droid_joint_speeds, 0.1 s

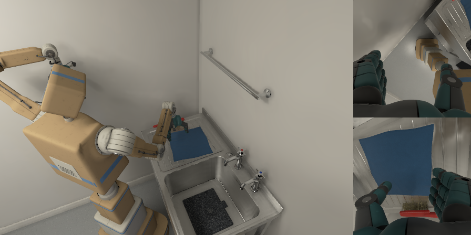R joints 30 3 84 -3 -109 -113, 569 -232 1019, 9 -13 -99, -48 86 -16, 111, tips 0 -72 181, 43 65 184, 14 65 184, -14 65 184, -43 65 184. L joints 26 132 128 -42 86 -55, 281 339 1447, 0 0 -100, 0 -100 0, 156, tips 0 97 180, 43 -93 183, 14 -93 183, -14 -93 183, -43 -93 183. Torso joints 732. Camera -364 -722 2098, 67 35 -66, 41 -91 -7

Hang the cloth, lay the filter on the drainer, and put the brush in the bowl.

[-0.28, -0.20, 0.08, -0.34, 0.26, -0.43, 0.42, 0.000, 0.026, 0.001, 0.000, -0.026, 0.003, 0.000, -0.026, 0.003, 0.000, -0.026, 0.003, 0.000, -0.026, 0.003, -0.02, 0.02, -0.01, 0.01, -0.02, -0.02, 0.00, 0.000, 0.000, 0.000, 0.000, 0.000, 0.000, 0.000, 0.000, 0.000, 0.000, 0.000, 0.000, 0.000, 0.000, 0.000, 0.000]
